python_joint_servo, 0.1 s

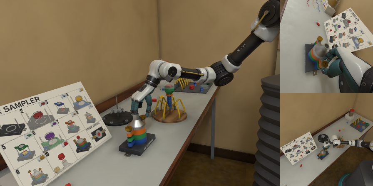R joints 8 40 101 40 -68 2, 484 -422 111, 0 -1 -100, 100 8 0, 24, tips 15 28 125, 23 71 125, 6 63 125, -10 40 66, -22 39 59. Torso joints 401. Base. Camera 796 371 461, -35 -90 -28, -92 38 -7
arm.servo_j([0.137, 0.704, 1.759, 0.692, -1.191, 0.040])
arm.gripper.move(0.024)
arm.move_thumb(0.015, 0.028, 0.125)
arm.move_index(0.023, 0.071, 0.125)
arm.move_middle(0.006, 0.063, 0.125)
arm.move_ring(-0.010, 0.040, 0.066)
arm.move_little(-0.022, 0.039, 0.059)
torso.move(0.401)
base.move(0.000, 0.000, 0.000)

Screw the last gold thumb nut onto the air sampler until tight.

arm.servo_j([0.137, 0.705, 1.759, 0.701, -1.189, 0.037])
arm.gripper.move(0.017)
arm.move_thumb(0.016, 0.036, 0.123)
arm.move_index(0.023, 0.064, 0.124)
arm.move_middle(0.006, 0.062, 0.124)
